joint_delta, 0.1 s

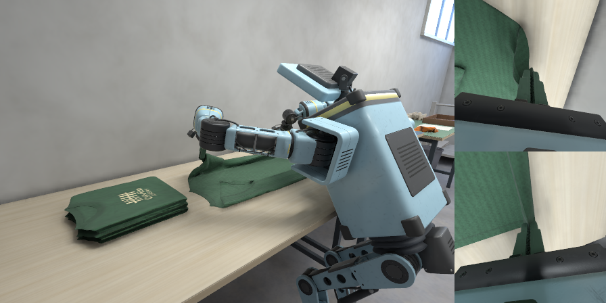R joints 142 38 -117 98 -90 66 -30, 594 -210 62, 26 -1 -97, 97 -1 26, 4. L joints 131 51 -96 89 85 -77 -62, 633 326 108, 30 -1 -95, 94 -19 30, 3. Torso joints 329. Base. Camera -356 982 484, 74 -61 -29, -63 -78 2

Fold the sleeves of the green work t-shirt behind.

R509517492549457485545499 L500542505582482496588499
